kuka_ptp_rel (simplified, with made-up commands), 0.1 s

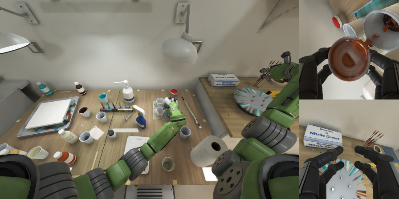R joints 50 37 61 26 46 -80 57, 625 -702 422, 79 -36 -50, -10 -88 47, 22, tips 18 -19 146, 18 19 146, -18 19 146, -18 -19 146. L joints -48 9 36 56 -30 -72 46, 623 -161 141, 89 1 -46, -40 51 -76, 44, tips 18 30 146, 18 -30 146, -18 -27 146, -18 29 146. Torso joints 653. Base. Head 0 48. Camera 112 -4 748, 67 0 -74, 0 -100 0

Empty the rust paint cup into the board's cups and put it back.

R: GRIP(21.5)
L: PTP_REL {A1 0.11, A2 -0.12, A3 0.14, A4 0.08, A5 0.44, A6 -0.06, A7 -0.11}
L: GRIP(28.8)
